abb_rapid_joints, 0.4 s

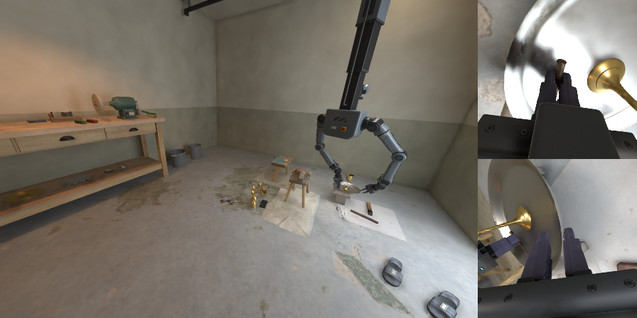R joints 25 44 -110 59 14 24 -64, 251 -274 215, 20 64 -74, -4 -75 -66, 20. L joints 5 4 -72 50 0 -35 113, 216 -31 163, 16 -19 -97, 63 -73 25, 9. Torso joints 122. Base. Camera -1783 -831 1156, 50 79 -36, 85 -53 3
T_ROB_R: MoveAbsJ [24.6,44.1,-110.1,59.0,14.0,24.3,-63.8], vmax, fine, tool0;
T_ROB_R: g_MoveTo 20.1;
T_ROB_L: MoveAbsJ [4.9,3.6,-71.7,50.4,-0.2,-35.0,113.4], vmax, fine, tool0;
T_ROB_L: g_MoveTo 8.6;
Set_torso [121.6];
Set_base [0.0,0.0,0.0];

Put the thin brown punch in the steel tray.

T_ROB_R: MoveAbsJ [24.4,44.0,-110.1,58.8,14.1,24.3,-63.8], vmax, fine, tool0;
T_ROB_L: MoveAbsJ [5.0,3.1,-71.6,49.4,-0.2,-34.6,113.3], vmax, fine, tool0;
T_ROB_L: g_MoveTo 0.5;
Set_base [-0.2,0.0,0.0];
